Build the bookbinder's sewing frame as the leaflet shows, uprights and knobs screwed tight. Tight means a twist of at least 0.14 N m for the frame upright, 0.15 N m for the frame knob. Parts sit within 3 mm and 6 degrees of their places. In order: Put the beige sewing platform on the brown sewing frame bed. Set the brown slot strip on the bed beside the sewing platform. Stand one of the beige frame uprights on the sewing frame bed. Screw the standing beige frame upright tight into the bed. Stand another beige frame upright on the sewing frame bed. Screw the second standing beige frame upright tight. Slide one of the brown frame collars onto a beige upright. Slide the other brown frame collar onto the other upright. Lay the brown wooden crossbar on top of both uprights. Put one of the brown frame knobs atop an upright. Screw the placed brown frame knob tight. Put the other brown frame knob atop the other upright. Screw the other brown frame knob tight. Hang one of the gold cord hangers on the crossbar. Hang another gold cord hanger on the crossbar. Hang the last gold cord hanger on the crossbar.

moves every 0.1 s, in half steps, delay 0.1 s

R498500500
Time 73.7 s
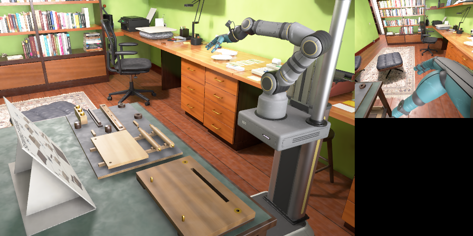C525 R538577607427567488484500599081t513490603i518589604m503590605e628557527

E506510
E520536
E539568
E554595
E559604
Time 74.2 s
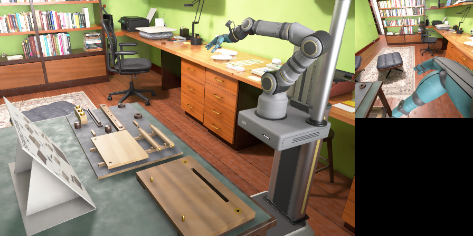C525 R538577607427567488484500599081t513490603i518589604m503590605e628557527

E551590
E533559
R498500501
hold
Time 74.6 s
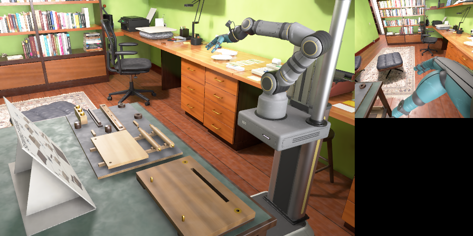C525 R538577607427567488484500599081t513490603i518589604m503590605e628557527

hold
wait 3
R497498501
R497488501e500488500
R497472501e500470500
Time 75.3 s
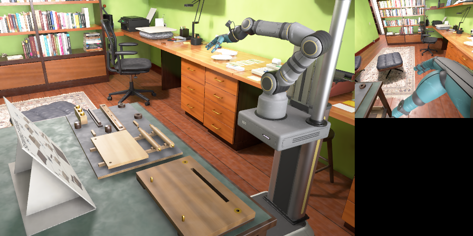C525 R538577607427567488484500599081t513490603i518589604m503590605e628556527

R498452499e500454500
R498438499e498444499
R498434499e498440499
R497440501e500440500
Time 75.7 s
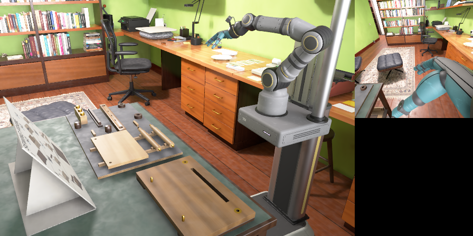C525 R538570607427567488484500599081t513490603i518589604m503590605e628549527

R497458501e502450501
hold
hold
hold
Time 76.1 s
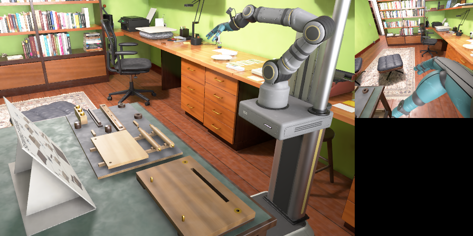C525 R538564607427567488484500599081t513490603i518589604m503590605e628543527

hold
hold
B506495501
B516488504
B529479507
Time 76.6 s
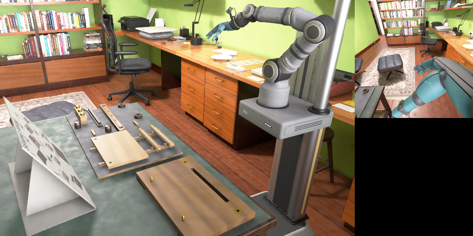C525 R537563607427567488483500599081t513490603i518589604m503590605e625543528

B539471509
B547465511
B551462512
B553462512
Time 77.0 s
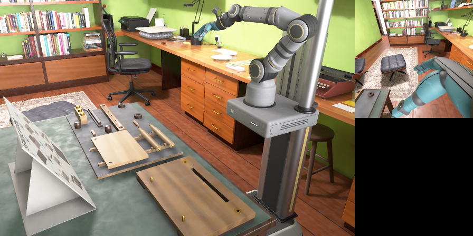C525 R516563609427567486481500598081t513490603i518589604m503590605e605543532

B550463511
B545467510
B536473508
B525482506
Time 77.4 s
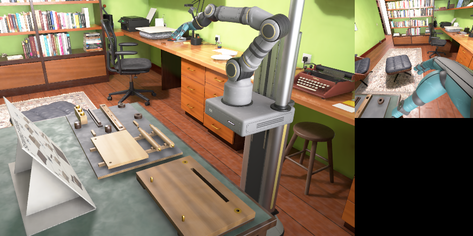C525 R491564610428567484478500598081t513490603i518589604m503590605e584543535

B512491503
hold
hold
hold
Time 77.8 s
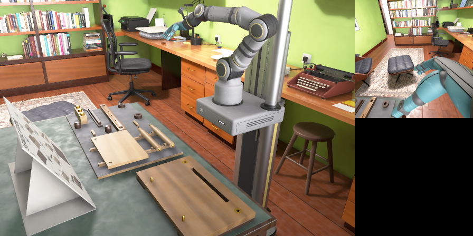C525 R485563610428567483477500597081t513490603i518589604m503590605e580543536

hold
hold
Re488504488
Re470508474
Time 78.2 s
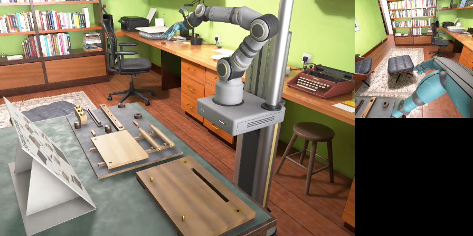C525 R485563610428567483477500597081t513490603i518589604m503590605e580543536

Re453514462
Re440516456
R496502498500498500500t500502501i500498501m500498500e438518458
R485506478499484497500t500507501i500493501m500492500e463508480
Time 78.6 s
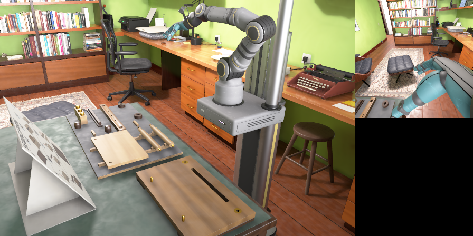C525 R485563610428567483477500597081t513490603i518589604m503590605e572545530

R473514451499462493500t500511501i500489501m500488500e498492510
R461522420501432487500t500512500i500488500m500488500e529468548
R454530395501406483500t500509500m500493500e538446582
R452534385504388480500t500511501i500494501e526432605
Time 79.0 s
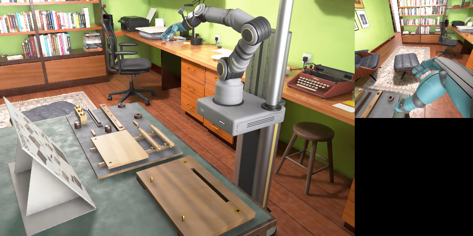C525 R483565604433569473463501593065t513500605i518578606m503579605e571544531

R455538384507380479500t500503500i500499500m500499500e502428621
R457536389511376481500t500505500i500497500m500498500e473430626
R457536394512374483500t501518497i500488499m500493499e447438627
R456536400514374484500t500499500i500499500m500496500
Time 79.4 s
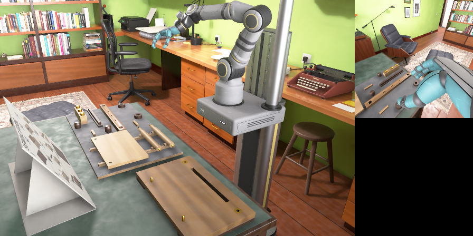C525 R476571584473577443413506549052t513509605i518572606m503575605e572531552

R456538402516374488500
R458538405517374490500
R461538404520374494500
R463538405520376498500
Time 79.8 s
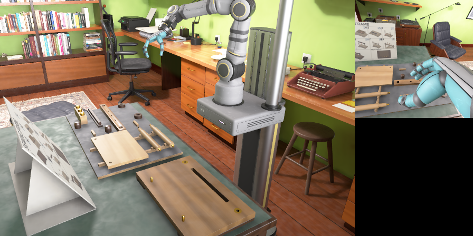C525 R471577569517583446402511485051t513508605i518571606m503571605e557526570

R465538406522376501500
R467538407520376504500
R470540408518376508500
R472542409517378512500
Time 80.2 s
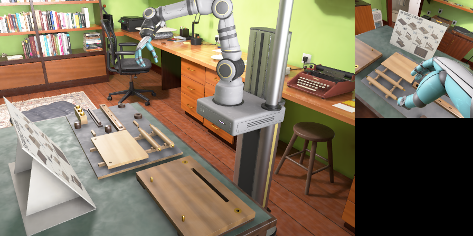C525 R467583555544587478432516429052t513507605i518572606m503571605e537530581

R476544411516378514500
R478546412514378517500
R479548414514378519500
R482550416508376521500
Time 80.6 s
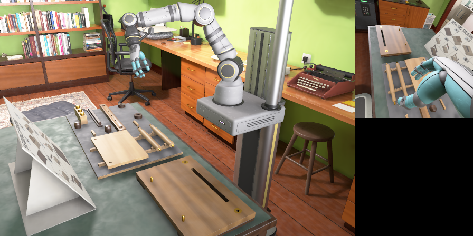C525 R464589545542590510480520404052t513507605i518572606m503571605e523537582

R483552418506376522500
R485554419503376523500
R484558421499378523500
R485564424497378523500
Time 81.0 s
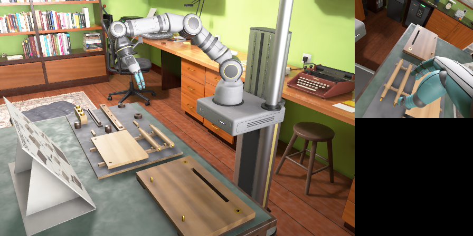C525 R460598531511593535547526416052t513507605i518572606m503571605e508550569

R486568428493376521500
R486576433489376519500
R485582434486376518500e483538458
R483594438483376514500e483538469
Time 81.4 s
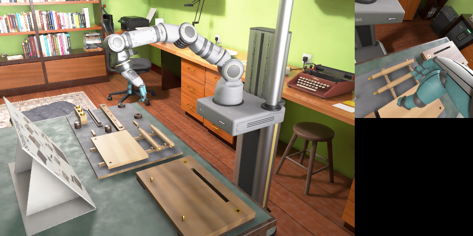C525 R457607521483594530583530454052t513507605i518572606m503571605e505555562

R484606443481376514500e483538479
R484624452480378511500
R487636464479384508500
R493630477483408504500
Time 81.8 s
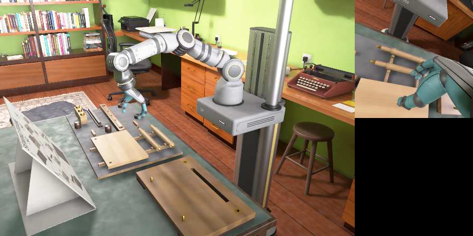C525 R453626510464593499592536517052t513507605i518572606m503571605e501563557

R497612488488440501500
R498576495
R498542499497488501500
hold
